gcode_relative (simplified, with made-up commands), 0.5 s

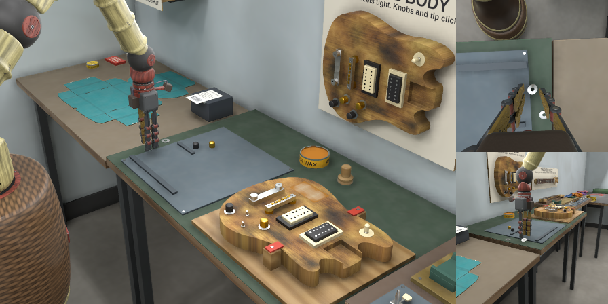R 541 352 862, -1 4 -100, -15 99 4, 36. Base. Camera 60 -1233 1695, 38 79 -47, 90 -44 -2

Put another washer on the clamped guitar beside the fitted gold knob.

G91 G1 X-2.0 Y4.2 Z-8.5
